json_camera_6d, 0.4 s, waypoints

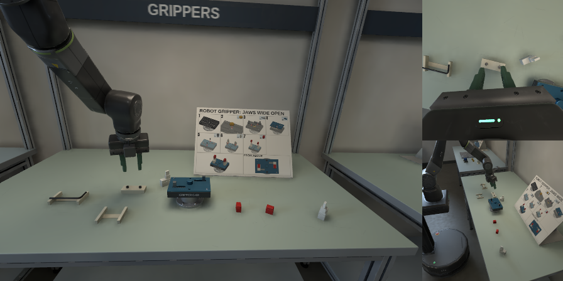R -267 89 643, -15 82 55, 93 -7 36, 36. Base. Camera 396, 4 -95 -32
{"arm": {"position": [-0.267, 0.089, 0.643], "rotation": [-0.330, -0.564, 0.757, 0.932, -0.068, 0.355], "gripper": 0.036}, "base": [0.000, 0.000, 0.000]}

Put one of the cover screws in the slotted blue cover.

{"arm": {"position": [-0.294, 0.119, 0.655], "rotation": [-0.531, -0.326, 0.782, 0.845, -0.136, 0.517], "gripper": 0.032}, "base": [0.000, 0.000, 0.000]}
